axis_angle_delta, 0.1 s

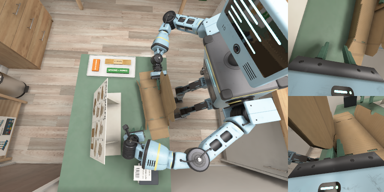R 396 -31 884, 0 95 -31, 100 0 1, 7. L 597 230 910, -26 -45 -86, -96 -1 29, 44. Base. Camera 607 261 1770, -9 -27 -96, -99 15 5

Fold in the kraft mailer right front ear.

right position: 0.0 0.0 -0.1; rotation: -0.14 0.96 0.23 0.2; gripper: 0.0
left position: 1.7 0.2 -3.5; rotation: 0.81 0.55 -0.19 2.6
base: 0.0 0.0 0.0
